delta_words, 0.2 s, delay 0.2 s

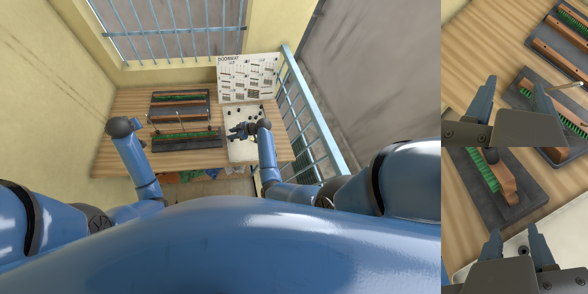R 60 756 459, -68 71 22, 30 0 95, 38. L -416 589 395, -34 78 53, 84 0 54, 52. Base. Camera 848, 0 90 44, 100 0 0

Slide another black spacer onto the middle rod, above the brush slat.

R right 33 down 27 ccw 8 L left 47 up 66 away 3 tipnear 3 ccw 11 tipright 2 B500500500
